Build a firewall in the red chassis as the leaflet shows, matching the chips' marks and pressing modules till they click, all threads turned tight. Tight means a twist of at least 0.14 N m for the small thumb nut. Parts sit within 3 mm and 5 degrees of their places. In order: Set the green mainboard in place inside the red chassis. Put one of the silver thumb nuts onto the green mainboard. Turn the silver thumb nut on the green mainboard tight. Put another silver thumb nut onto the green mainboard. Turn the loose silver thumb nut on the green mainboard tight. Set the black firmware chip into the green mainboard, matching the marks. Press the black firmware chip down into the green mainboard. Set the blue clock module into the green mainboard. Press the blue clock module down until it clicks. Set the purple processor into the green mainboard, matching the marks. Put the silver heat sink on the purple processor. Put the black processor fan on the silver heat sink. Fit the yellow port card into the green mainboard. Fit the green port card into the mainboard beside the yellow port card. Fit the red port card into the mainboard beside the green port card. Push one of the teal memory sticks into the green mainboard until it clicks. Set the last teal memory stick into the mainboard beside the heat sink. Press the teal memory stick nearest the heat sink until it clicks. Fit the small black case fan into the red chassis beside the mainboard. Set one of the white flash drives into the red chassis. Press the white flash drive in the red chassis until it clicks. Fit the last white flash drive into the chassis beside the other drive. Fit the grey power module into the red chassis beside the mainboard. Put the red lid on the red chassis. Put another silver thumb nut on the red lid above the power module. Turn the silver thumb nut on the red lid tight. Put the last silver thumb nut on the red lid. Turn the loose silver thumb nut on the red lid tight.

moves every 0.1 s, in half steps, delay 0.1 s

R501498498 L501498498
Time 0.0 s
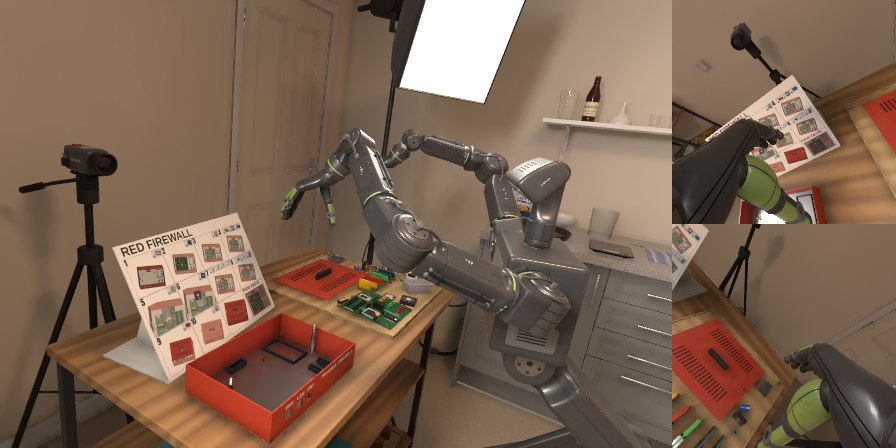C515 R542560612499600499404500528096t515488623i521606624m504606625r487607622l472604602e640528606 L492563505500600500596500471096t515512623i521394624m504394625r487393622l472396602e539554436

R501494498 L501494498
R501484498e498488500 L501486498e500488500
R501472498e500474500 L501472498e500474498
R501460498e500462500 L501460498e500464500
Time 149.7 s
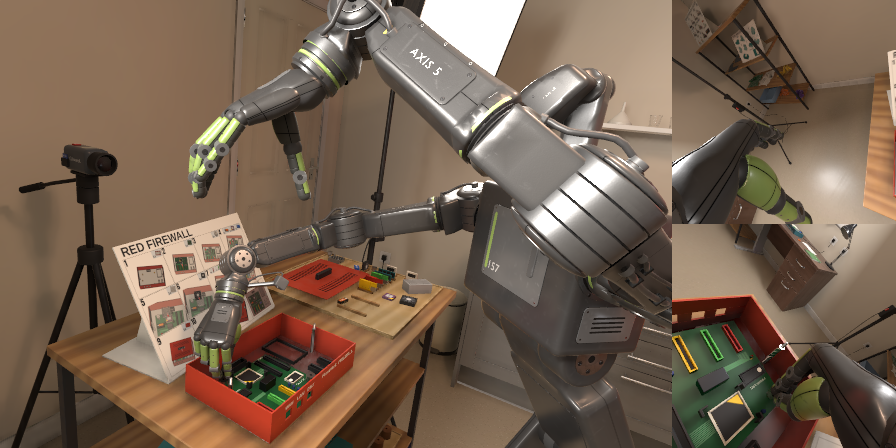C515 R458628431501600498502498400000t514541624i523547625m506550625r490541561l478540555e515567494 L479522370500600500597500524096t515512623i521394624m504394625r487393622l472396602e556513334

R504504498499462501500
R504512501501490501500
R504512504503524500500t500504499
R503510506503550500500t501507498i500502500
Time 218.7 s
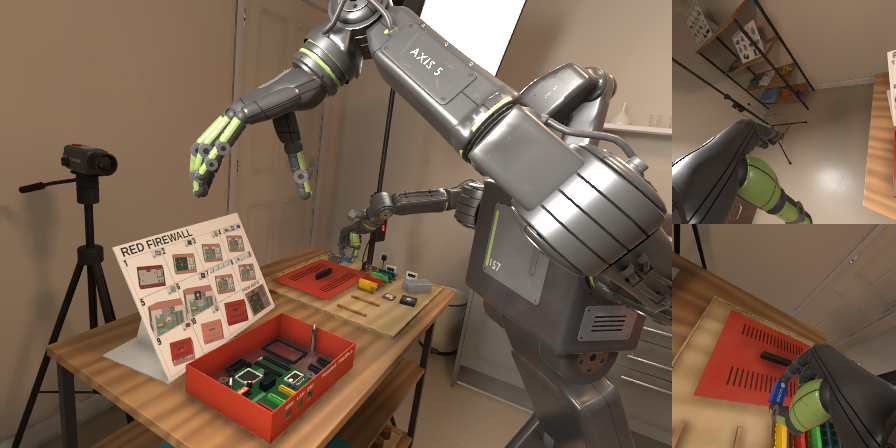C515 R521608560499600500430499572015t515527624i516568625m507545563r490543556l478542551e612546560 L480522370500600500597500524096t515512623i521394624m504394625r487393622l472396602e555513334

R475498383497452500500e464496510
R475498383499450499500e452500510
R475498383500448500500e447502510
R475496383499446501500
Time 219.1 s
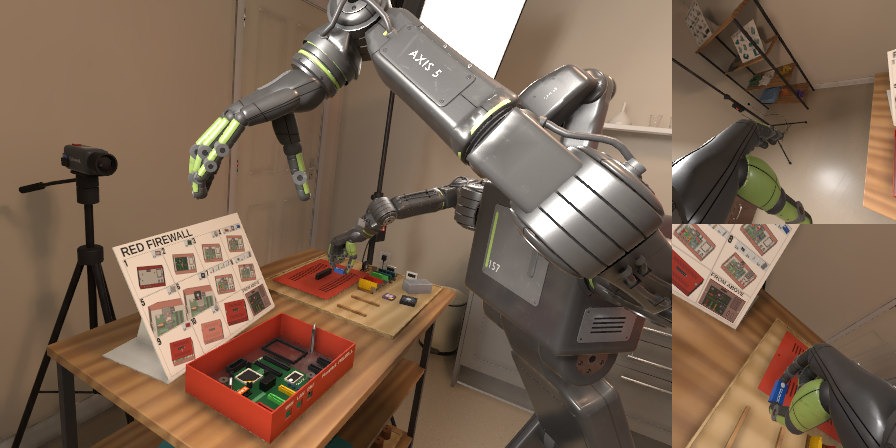C515 R514608535500600500409500542015t515527624i516568625m507545563r490543556l478542551e602546562 L480522370500600500597500524096t515512623i521394624m504394625r487393622l472396602e555513335

R475498383499446501500
R476498382499446501500
R476498382497444500500
R475496383499442499500
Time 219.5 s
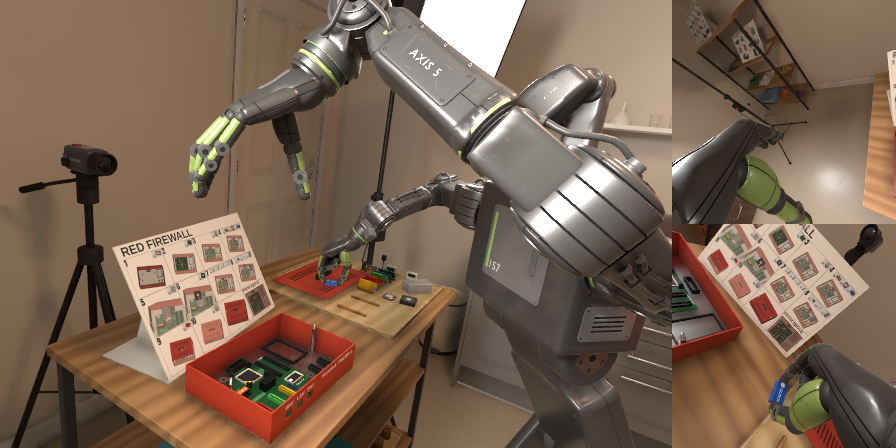C515 R508608509499600499400499502015t515527624i516568625m507545563r490543556l478542551e584544563 L479522370500600500597500524096t515512623i521394624m504394625r487393622l472396602e555513335

R473496385500442500500
R475496383499444501500
R475498383499446501500
R475498383499446501500
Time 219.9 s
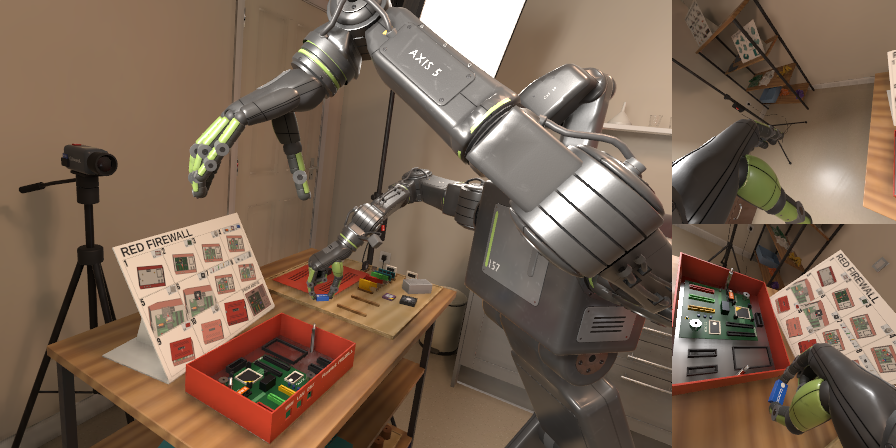C515 R502608484500600499409500460015t515527624i516568625m507545563r490543556l478542551e560543558 L479522370500600500597500524096t515512623i521394624m504394625r487393622l472396602e555513335

R475498383499448501500e390488445 Le499502501
R476502385497450500500e396484433
R475508386500454500500
R478528397500460500500
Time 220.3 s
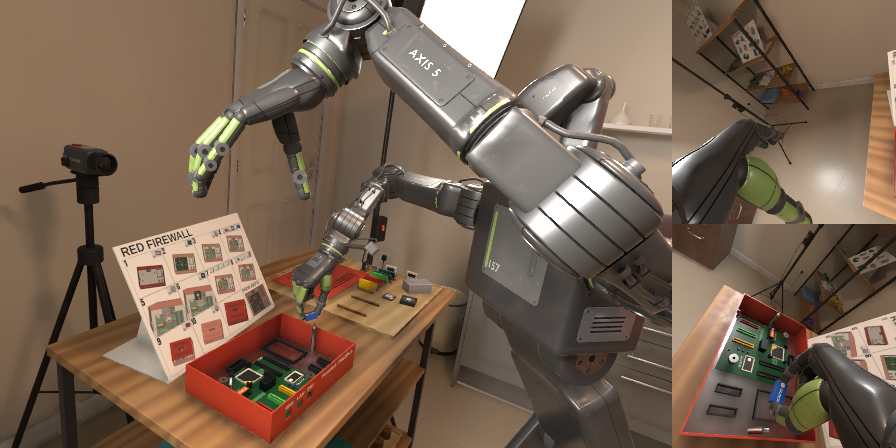C515 R496609459501600499431500428015t515527624i516568625m507545563r490543556l478542551e537540543 L479522370500600500597500524096t515512623i521394624m504394625r487393622l472396602e555513335

R481548414499466501500
R491566451499480501500
R501574484
R504566501
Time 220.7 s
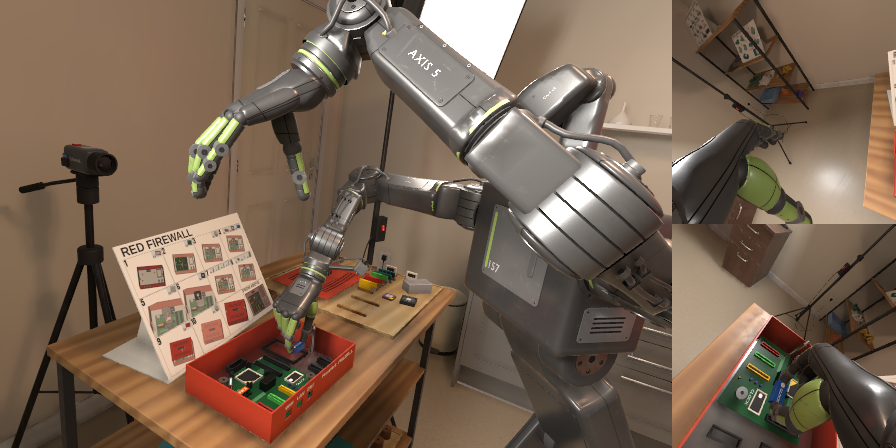C515 R493621444501600500447500415015t515527624i516568625m507545563r490543556l478542551e527546532 L479522370500600500597500524096t515512623i521394624m504394625r487393622l472396602e555513335

R502550504
R501526501
R503508500
hold
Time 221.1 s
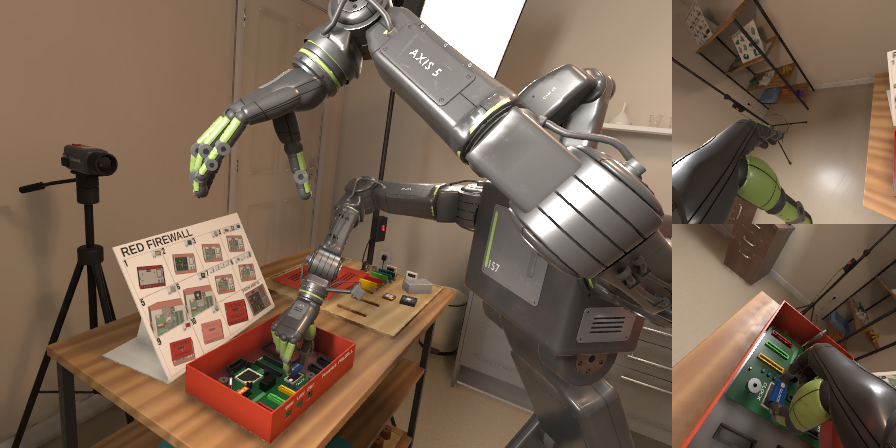C515 R493630444501600499447499415015t515527624i516568625m507545563r490543556l478542551e526550531 L479522370500600500597500524096t515512623i521394624m504394625r487393622l472396602e555513335

hold
hold
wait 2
R501498501
hold
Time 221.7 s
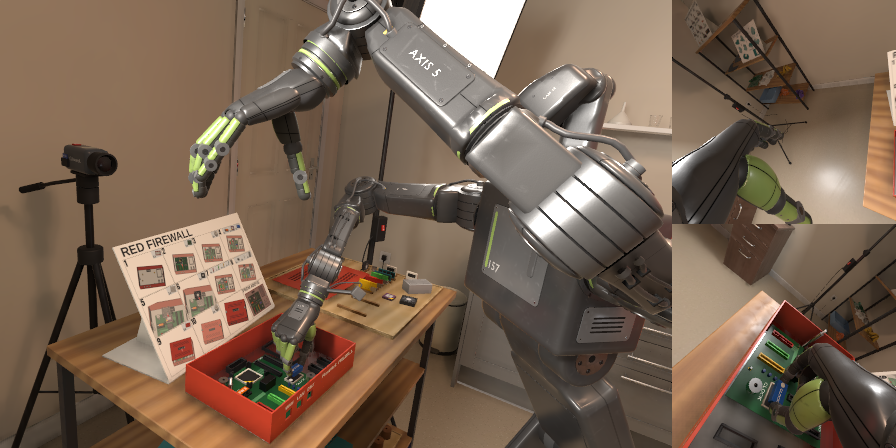C515 R493630444500600499447499415015t515527624i516568625m507545563r490543556l478542551e527550531 L479522370500600500597500524096t515512623i521394624m504394625r487393622l472396602e555513335

hold
hold
R501500499e496494496
R501504499499500499500
R503506500
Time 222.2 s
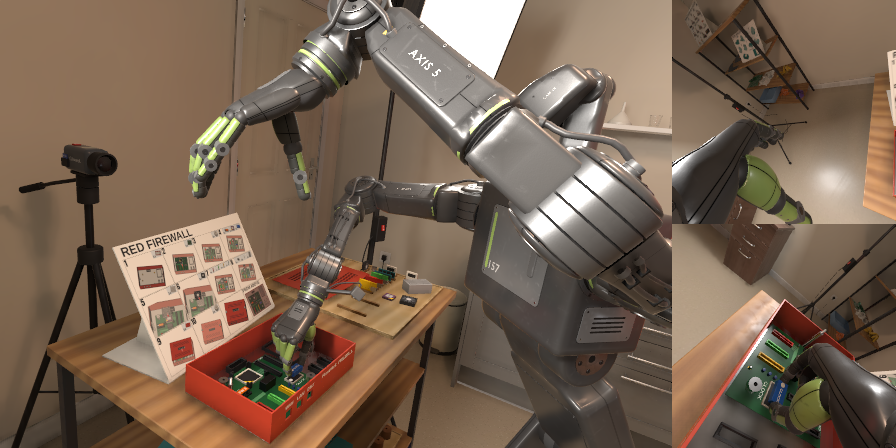C515 R492630444501600499447499415015t515527624i516568625m507545563r490543556l478542551e526549531 L479522370500600500597500524096t515512623i521394624m504394625r487393622l472396602e555513335

R503508500
R503506500
R503504500
R501504499
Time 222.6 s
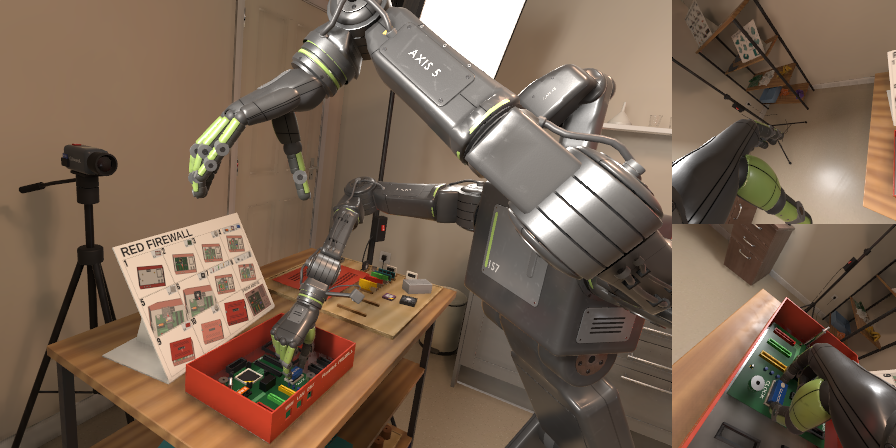C515 R493632444501600498447499415015t515527624i516568625m507545563r490543556l478542551e526550531 L479522370500600500597500524096t515512623i521394624m504394625r487393622l472396602e555513335

R501504499
R503502500
R503500500
R503500500
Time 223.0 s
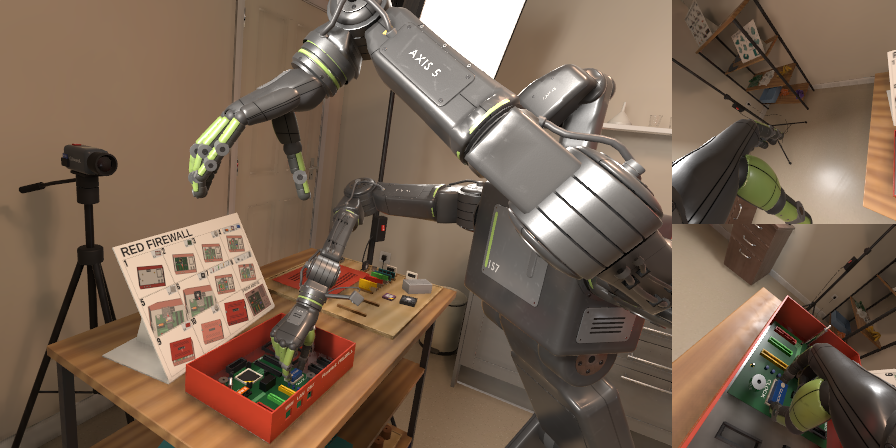C515 R492633444501600498447499415015t515527624i516568625m507545563r490543556l478542551e526551531 L480522370500600500597500524096t515512623i521394624m504394625r487393622l472396602e555513335

hold
hold
Rt501510498i501490498
Rt500499500i500499500
Rt500498500i500502500
Rt500496500i500504500
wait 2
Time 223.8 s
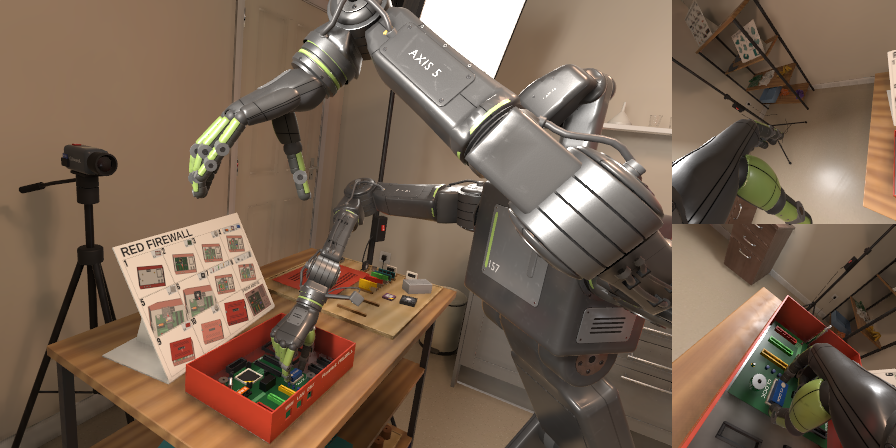C515 R493634444501600498447499415020t515523624i515571625m507545563r490543556l478542551e526551530 L479522370500600500597500524096t515512623i521394624m504394625r487393622l472396602e555513335

Rt500498500m500500501r500499501l500500501
hold
R503494497r500500501
R501488499
R501482499
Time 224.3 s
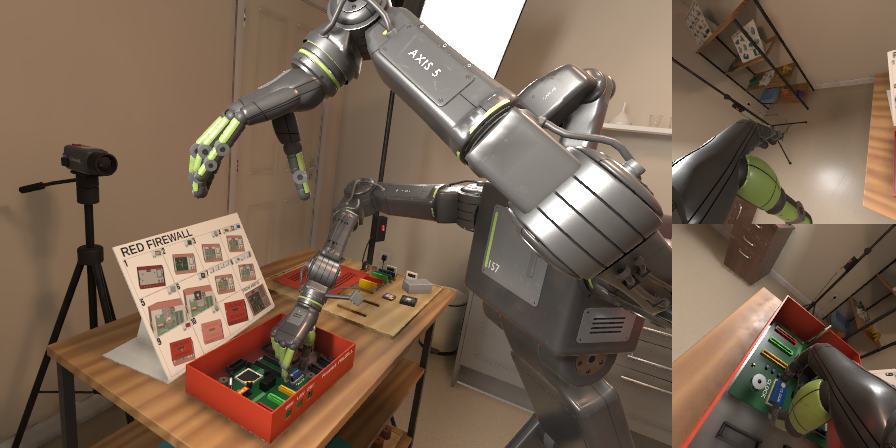C515 R493633444501600498447499415022t515521624i515572625m507545564r490542557l478542552e526551531 L479522370500600500597500524096t515512623i521394624m504394625r487393622l472396602e555513335

R503480500t500499500m500499505r500499504l500500502
R500482494499500501500i500501500m500500506l501497503
R494486483495500506500m500500506r500499504l501499503
R488492475492500509500m500500506r500500503
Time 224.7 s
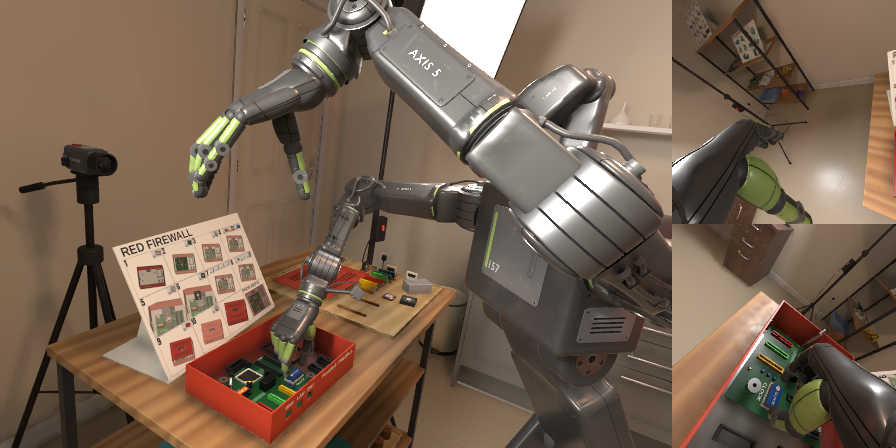C515 R492629443499600497447497415023t514521624i515573625m507544569r490541561l478540555e526550531 L480522370500600500597500524096t515512623i521394624m504394625r487393622l472396602e555513335

R486494474490500510500r500501503l500500502
R491498481493500507500r500500502
R498504490r500500502l500500502
R501508499
